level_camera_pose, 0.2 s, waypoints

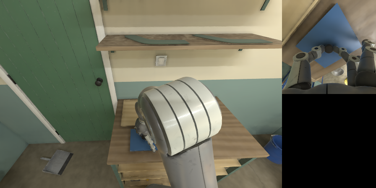R 18 694 404, 0 100 0, 76 0 -65, 22, tips 0 -24 175, 30 107 170, 0 21 178, -30 107 169. Base. Camera 735, 0 63 78, 100 0 0
R505674351500600500576500435022t500500500i500500500m500500500r500500500 B500500500

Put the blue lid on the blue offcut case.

R505673351500600500576500435007t500526488i500494503m500461479r500492505
